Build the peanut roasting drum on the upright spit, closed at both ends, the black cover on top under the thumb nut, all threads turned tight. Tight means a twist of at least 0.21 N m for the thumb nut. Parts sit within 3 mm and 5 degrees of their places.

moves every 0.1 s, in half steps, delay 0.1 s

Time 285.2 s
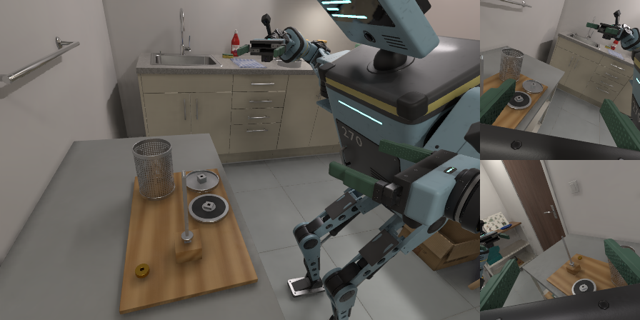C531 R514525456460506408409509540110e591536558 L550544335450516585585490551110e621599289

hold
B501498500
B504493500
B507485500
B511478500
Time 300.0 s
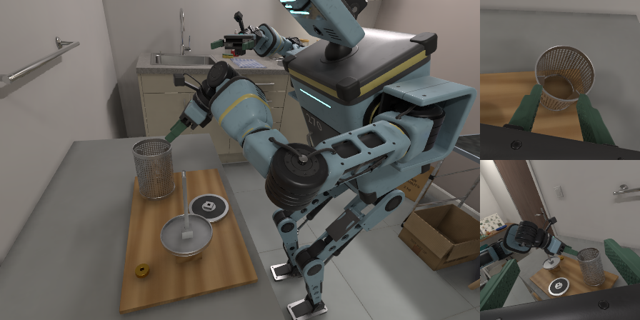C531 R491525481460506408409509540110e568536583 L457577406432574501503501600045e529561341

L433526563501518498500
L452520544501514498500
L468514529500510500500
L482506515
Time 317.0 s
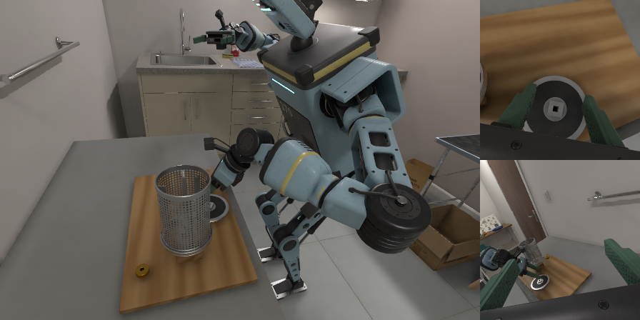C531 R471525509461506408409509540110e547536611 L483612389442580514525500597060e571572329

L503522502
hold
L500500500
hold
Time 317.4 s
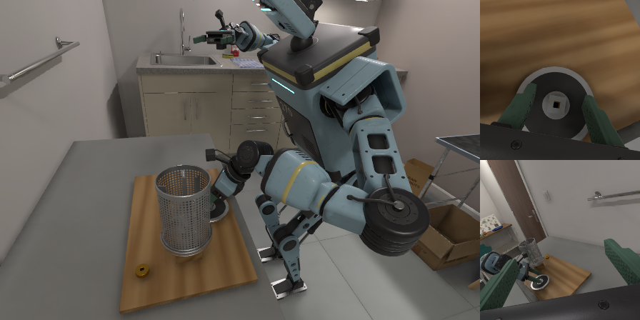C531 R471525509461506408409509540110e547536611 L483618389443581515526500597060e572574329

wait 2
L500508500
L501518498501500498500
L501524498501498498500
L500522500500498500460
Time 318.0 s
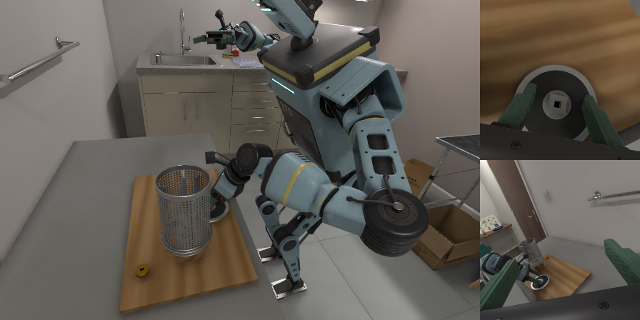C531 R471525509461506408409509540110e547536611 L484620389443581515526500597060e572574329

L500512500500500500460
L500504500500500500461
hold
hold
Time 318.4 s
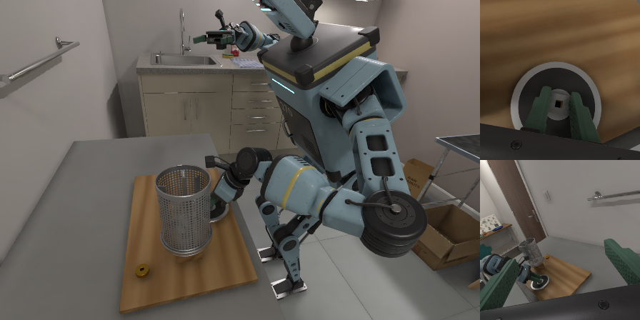C531 R471525509461506408409509540110e547536611 L483623389443581515525500597023e573576330

hold
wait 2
L500484500
L500464500500498500500
L500440497500494500500e489476495
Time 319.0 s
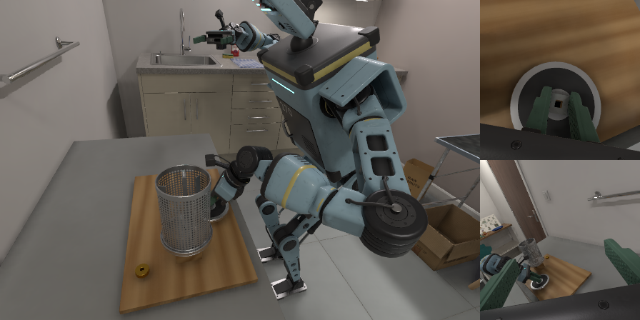C531 R471525509461506408409509540110e547536611 L484621389443581515525500597023e572575330

L500418497500488500500e483470493
L498394496500480500500e468468497
L498378496500474500500e457468499
L498370496500472500500e443464504
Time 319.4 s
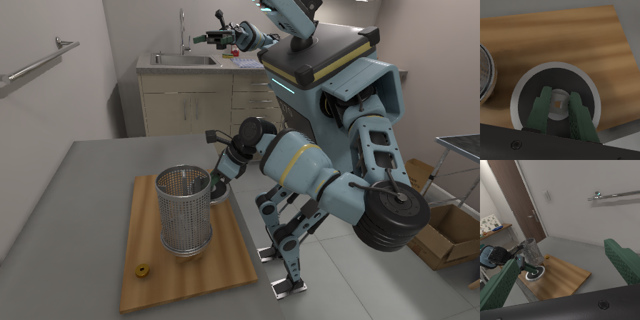C531 R471525509461506408409509540110e547536611 L483602388442581508514500599023e569570328

L497368493500472500500e437460507
L496366488500472500500e434454510
L495368479500470500500e439448511
L489380456500470500500e461444507
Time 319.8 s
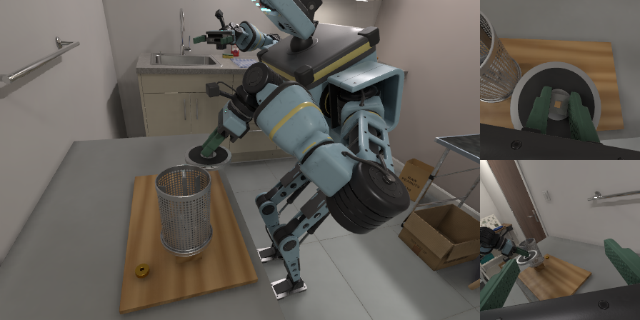C531 R471525509461506408409509540110e547537611 L483573386442581496493500600023e556561330

L485398431500472500500e496440495
L480432403500480500500e532452486
L476468388500486500500e549480483
L478498396502492501500e549500486
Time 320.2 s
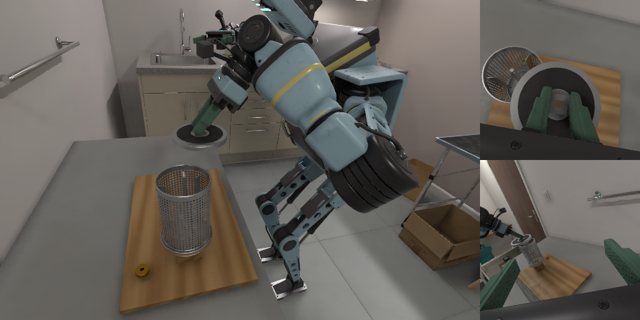C531 R471525509461506408409509540110e547536611 L479555369444581485475500597023e555549329

L481514416
L487522439
L492522460
L496524475
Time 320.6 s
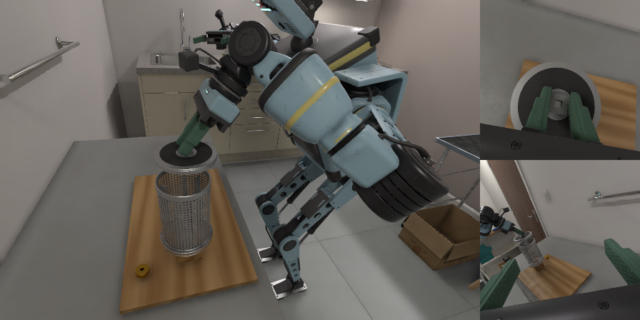C531 R471525509461506408409509540110e547536611 L475558353444581485473499596023e564550327

L498524486
L499516494
hold
hold
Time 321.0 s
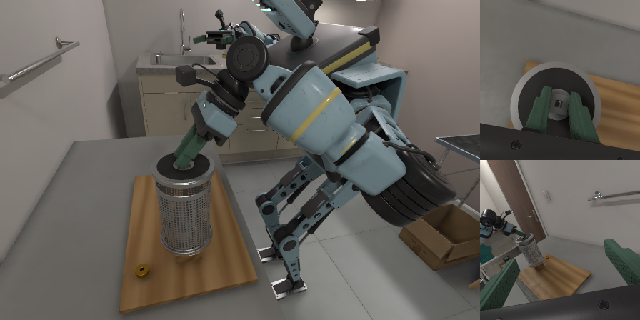C531 R471525509461506408409509540110e547536611 L475562350444581484473500596023e567552326

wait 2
L499502502
L497506500497498500500
L497508500
L497510500
L500510500
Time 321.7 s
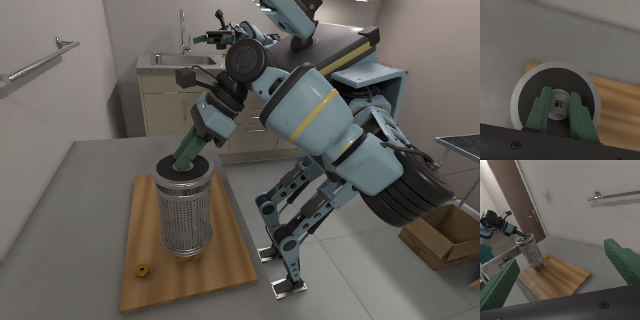C531 R471525509461506408409509540110e547536611 L474563350444581483472501596023e567552326

L501510498
L501508498
L500510500
L500510500
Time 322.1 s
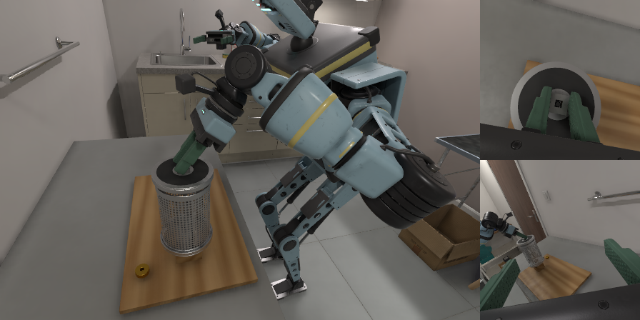C531 R471525509461506408409509540110e547536611 L474566350443581483472501596023e567553326

L500510500
L500510500
L500510500
L502510501
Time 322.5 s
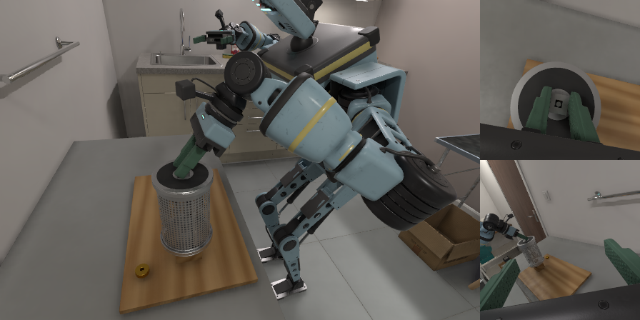C531 R471525509461506408409509540110e547536611 L474568350443581483472501596023e568554326

L502510501
L500508500
hold
L500502500
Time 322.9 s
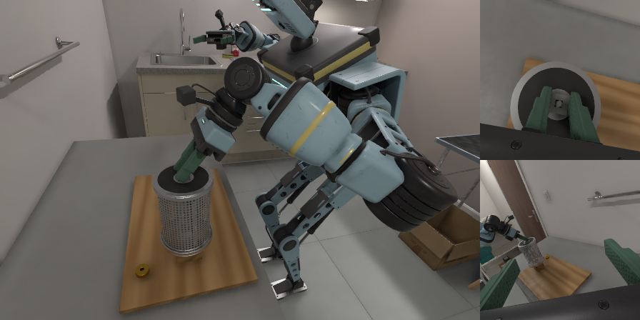C531 R471525509461506408409509540110e547536611 L474570350443581483472501596023e569554326

hold
L500500500
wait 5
L500500500500500500523
hold
hold
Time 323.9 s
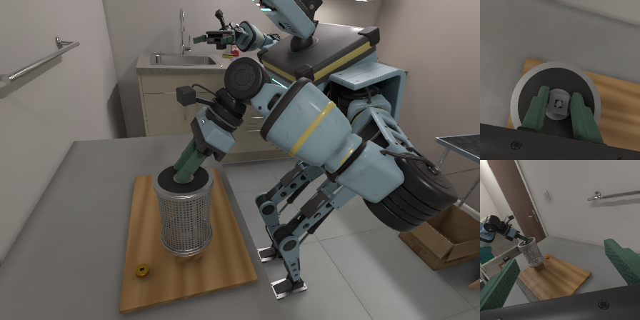C531 R471525509461506408409509540110e547536611 L474570350444581483472501596036e569554326

hold
hold
hold
L502484501
L501466498500502500509
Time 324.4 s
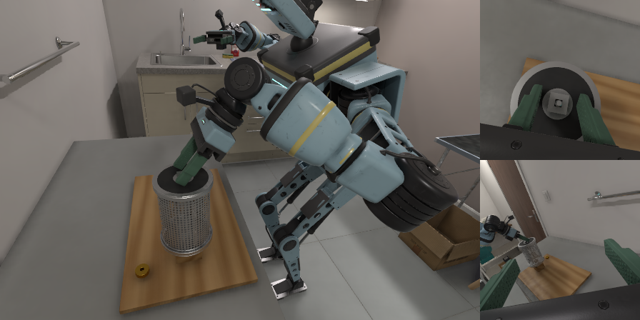C531 R471525509461506408409509540110e547536611 L475570350444581483472501596046e569554326

L496452485500510500500
L484450467502520501500
L463478437502534501500
L443512414500548503500
